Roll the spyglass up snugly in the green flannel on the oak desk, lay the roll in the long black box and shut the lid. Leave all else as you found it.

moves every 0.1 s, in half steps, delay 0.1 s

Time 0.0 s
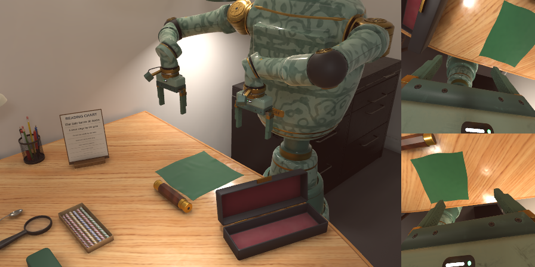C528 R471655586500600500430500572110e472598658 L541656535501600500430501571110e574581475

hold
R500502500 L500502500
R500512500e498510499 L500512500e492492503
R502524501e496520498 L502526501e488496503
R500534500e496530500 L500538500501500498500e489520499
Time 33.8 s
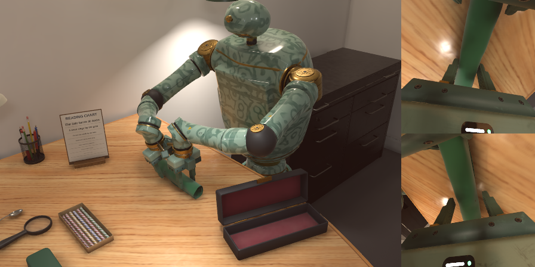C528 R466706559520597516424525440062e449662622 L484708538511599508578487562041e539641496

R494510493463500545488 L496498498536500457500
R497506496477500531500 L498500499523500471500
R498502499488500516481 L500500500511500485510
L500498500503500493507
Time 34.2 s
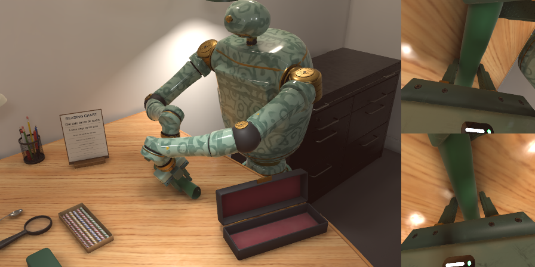C528 R465708558487599490423483439050e450669630 L483707537540586533567448553041e530643506

R500498500501500498500 L498496499497500501500
R496500498516500481500e499490479 L494492495483500521504
R495500496532500460500 L491488491471500537506
R495500496542500449500 L494490493477500531500
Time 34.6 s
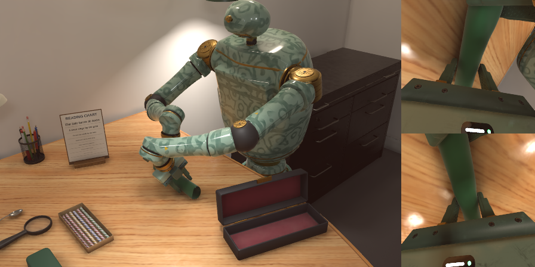C528 R464708558491599493422488439041e450669629 L482707537537588529569453555051e531642504

R494498495544500445500 L496494498488500516504
R494498495539500450500 L496494498490500511500
R495496496533500458500 L497494496490500511505
R496496498523500471500 L497492496489500515500
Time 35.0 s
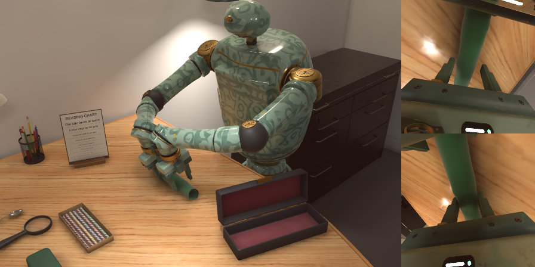C528 R463708557530592524427538443040e450659616 L481705535522596517575473560058e535639499

R498498499511500485510 L496492498487500518505
R498496499504500495508 L496492498487500518500
R496494498500500500506 L496492498489500515500
R492488494494500508500 L497494496490500513500
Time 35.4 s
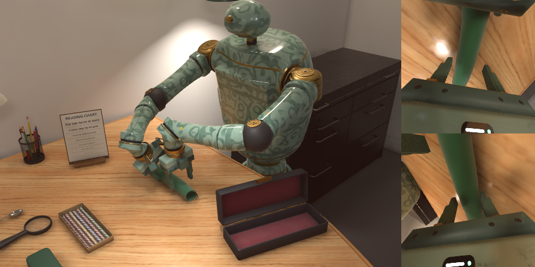C528 R462707556543583534434555448049e453655608 L480704535509599508578488561068e538638497

R487478494489502515506 L499494497490500511504
R487474505485502517500e477504535 L500494500494500508500
R485474522483500523512e470508554 L497496501496500505500
R482470538477500529500e461508577 L493498510
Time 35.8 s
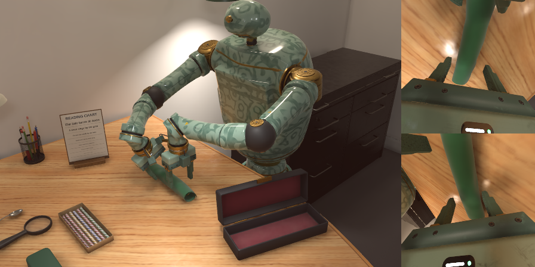C528 R460703556536589527430545445061e450654612 L480703534501600501578499562072e539637495

R477462549473500534500 L486498520
R476458564477500531500 L481500526
R478456574483500523500 L477500529
R481460568488500516500 L478498532
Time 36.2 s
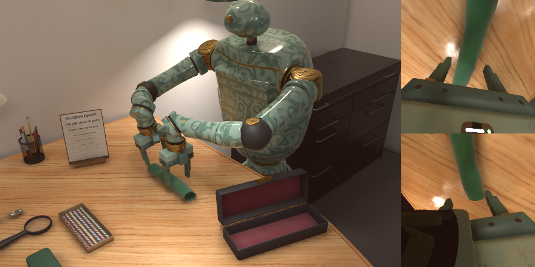C528 R455695566512599510422516439073e441655631 L476703537500600500579500562072e536636498

R483466560490500513500 L479498530
R488476545493500510500e491494551 L483500523
R493486530497500505500 L488500516
R498492514499500502500
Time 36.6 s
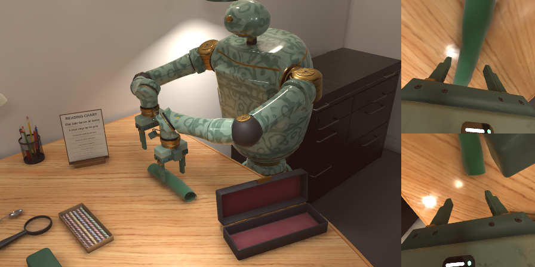C528 R452688579501600500421501439073e437652647 L472703544500600500579500562072e530637503

L499498502
hold
hold
L502510501500500500496
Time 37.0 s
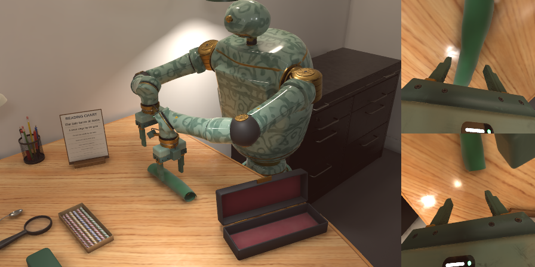C528 R451687581500600500421500439073e437651649 L471703544500600500579500562072e530637504

L502522501500500500491
L502528501
L500526500500500500493
L500518500
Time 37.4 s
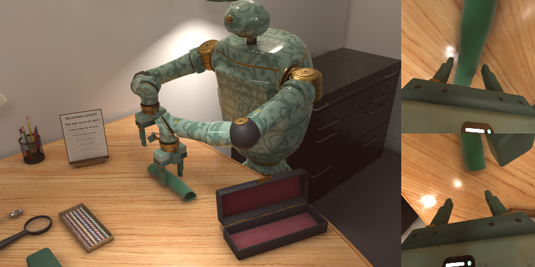C528 R451687581500600500421500439073e437651649 L471708545501600500579500562056e530639505

L502512501499500502464
hold
L502500501
hold
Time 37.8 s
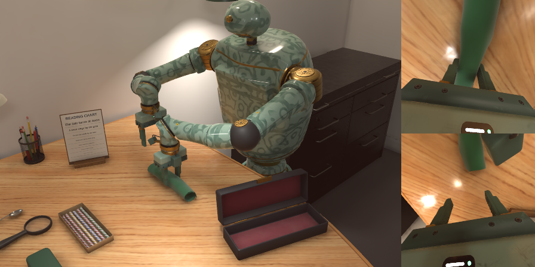C528 R451687581500600500421500439073e437651649 L471710544500600500579501562040e530641505

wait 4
L502482501
L502462501
L500438500
L502420501
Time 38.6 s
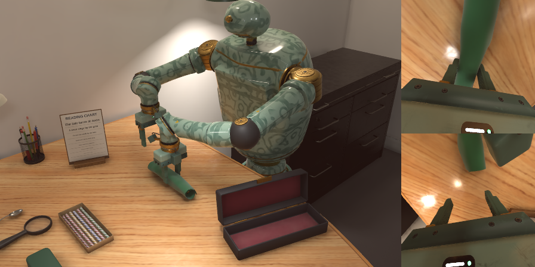C528 R451687581500600500421500439073e437651649 L471706544500600500579500562040e530639504

L504412500
L510414498501502498500
L526420492501510498500
L545426484500520500500
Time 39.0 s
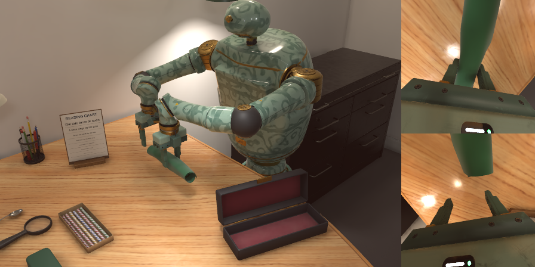C528 R451687581500600500421500439073e437651649 L472688544500600500579500562040e530627502

L569440475500532500500
L591456468498544499500e569488448
L599464463498548499500
L601468464499546497500
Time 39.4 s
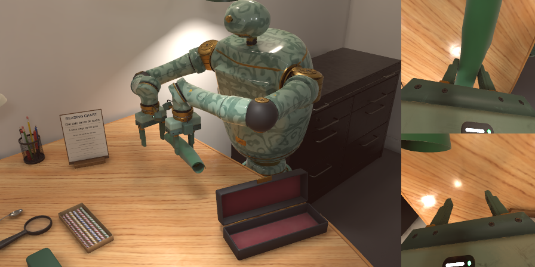C528 R451687581500600500421500439073e437651649 L486675539499600500591501541040e542620493

L603468465499546497500
L603468465498546499500
L602468462498546499500
L600468461499546497500
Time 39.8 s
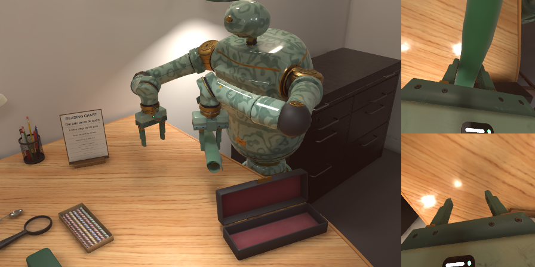C528 R451687581500600500421500439073e437651649 L508668531499600500600501507040e562618483

L595472454499548497500
L587476448501548498500
L572480446502546501500
L555486449503546504500
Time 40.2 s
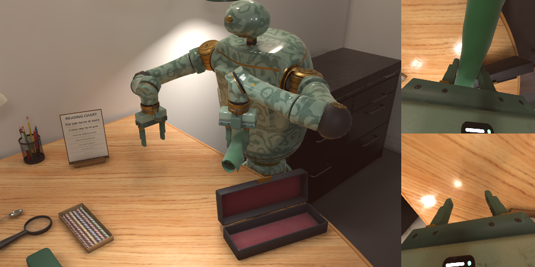C528 R451687581500600500421500439073e437651649 L529662521499600500596501471040e587619479

L544490448505546504500
L538490443507546508500
L534492437507548508500
L531496435507548508500
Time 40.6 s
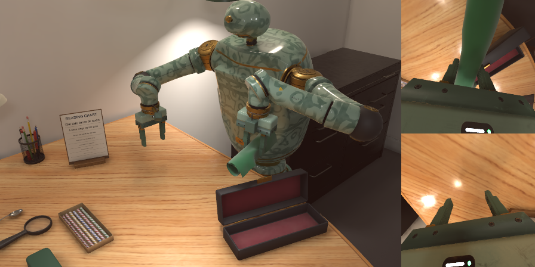C528 R451687581500600500421500439073e437651649 L539659509496600506580507440040e608622483

L529496434507548508500
L529496434506546510500
L525500437505544509500
L525508439507538508500
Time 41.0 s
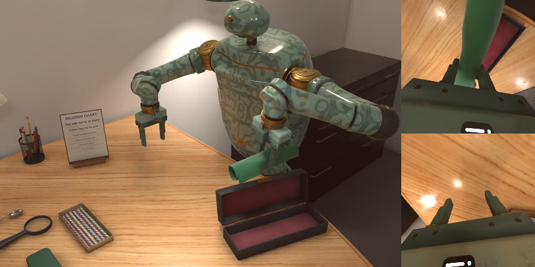C528 R451687581500600500421500439073e437651649 L546659494493599515553517417040e620624487

L524520440510522507500
L526528441513508506500
L520526454509502504500
L512518470505500503500
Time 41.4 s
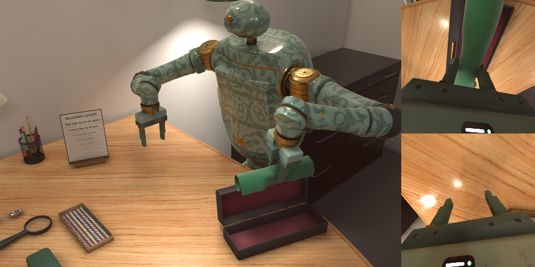C528 R451687581500600500421500439073e437651649 L551663481491596525535526410041e624624489

L507508486504500502500
hold
hold
hold
